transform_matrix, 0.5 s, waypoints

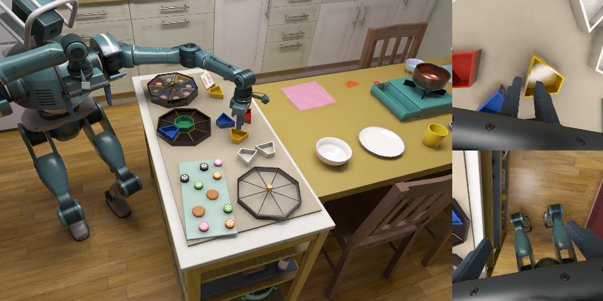R 352 21 254, 0 0 -100, 0 -100 0, 110. L 524 515 69, 0 0 -100, 54 -84 0, 20. Base. Camera 1279 -212 937, -54 47 -70, 62 78 5
right matrix: 1.000 -0.001 0.000 0.352 -0.001 -1.000 0.001 0.021 0.000 -0.001 -1.000 0.254; gripper: 0.110
left matrix: 0.844 0.536 -0.005 0.524 0.536 -0.844 0.002 0.515 -0.003 -0.005 -1.000 0.069; gripper: 0.020
base: 0.000 0.000 0.000

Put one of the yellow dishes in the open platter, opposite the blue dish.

right matrix: 1.000 -0.001 0.000 0.352 -0.001 -1.000 0.000 0.021 0.000 0.000 -1.000 0.254
left matrix: 0.844 0.536 -0.004 0.525 0.536 -0.844 0.003 0.515 -0.002 -0.004 -1.000 0.042
